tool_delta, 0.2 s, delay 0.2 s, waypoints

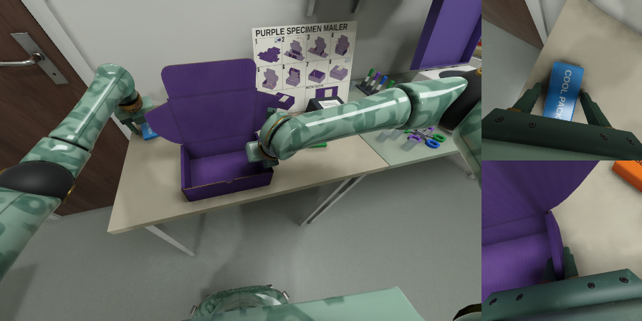R 60 397 324, -11 88 47, 97 -1 23, 9. L -352 403 474, -12 96 25, 88 -2 48, 76. Base. Head -7 52. Camera 420, 0 79 61, 100 0 0

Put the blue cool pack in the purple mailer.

R500500499499501500498 L501500498501501500475 B500500500
